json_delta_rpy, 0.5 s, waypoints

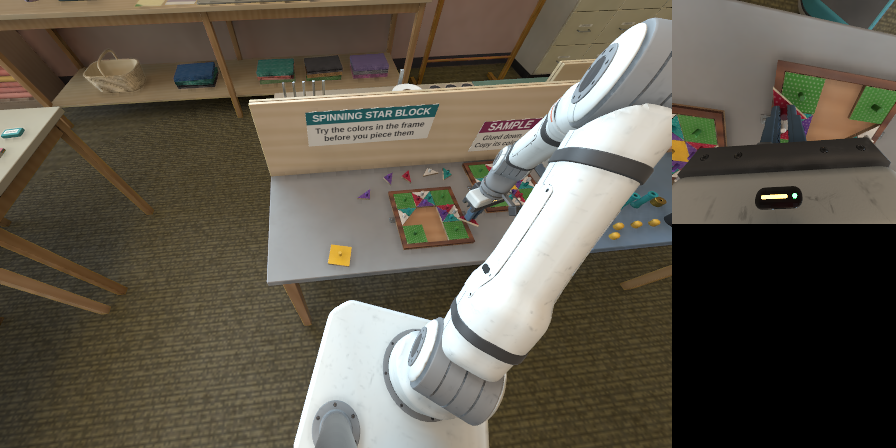R 531 -127 78, 0 0 -100, -58 81 0, 9. Base. Camera -9 168 736, 52 14 -84, 25 -97 0

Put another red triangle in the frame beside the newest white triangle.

{"arm": {"position": {"x": -17.5, "y": 130.3, "z": -3.4}, "rotation": {"roll": 0.0, "pitch": 0.1, "yaw": 25.6}, "grip": 0.00}}
